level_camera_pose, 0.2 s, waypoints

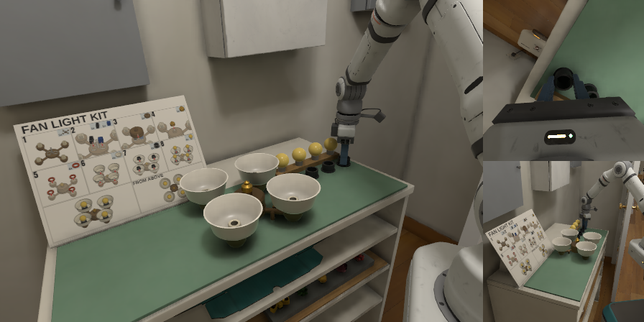R 303 399 809, 0 100 0, -37 0 -93, 35. Base. Camera 429, -3 43 90, 100 7 0
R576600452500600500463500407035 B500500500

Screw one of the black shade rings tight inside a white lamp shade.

R576598452500600500463500407000 B499500499
